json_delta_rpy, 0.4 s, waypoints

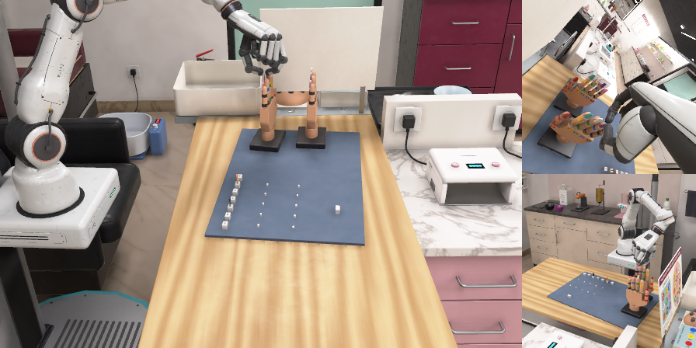R 599 357 231, 4 -25 -97, 97 -23 10, 0, tips 25 52 154, 29 77 157, 9 64 89, -14 61 79, -31 59 72. Base. Camera 724 -1218 823, -8 86 -50, 100 8 -2

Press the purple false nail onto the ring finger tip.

{"arm": {"position": {"x": 13.7, "y": -1.5, "z": 8.8}, "rotation": {"roll": 8.9, "pitch": 1.7, "yaw": 2.9}, "grip": 0.02, "thumb": {"thumb_x": -1.0, "thumb_y": -2.9, "thumb_z": 1.0}, "index": {"index_x": -3.1, "index_y": 7.5, "index_z": -0.1}, "middle": {"middle_x": -1.0, "middle_y": -1.1, "middle_z": 13.5}, "ring": {"ring_x": 0.1, "ring_y": -3.9, "ring_z": 11.1}, "little": {"little_x": 1.2, "little_y": -2.7, "little_z": 9.1}}}
